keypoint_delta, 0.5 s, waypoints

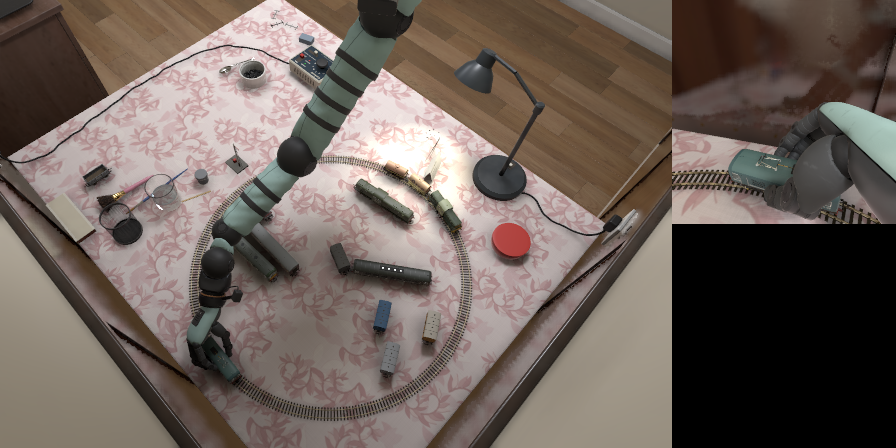R -271 1152 243, 34 77 -54, -71 -17 -69, 29, tips 15 23 124, 22 68 126, 5 67 125, -13 66 122, -32 65 109. Base. Camera 1191, 1 88 47, 100 -1 0

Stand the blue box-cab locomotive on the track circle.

R492499493500498500520508520t503517496i499490497m500496499r500499500l499499500 B500500500
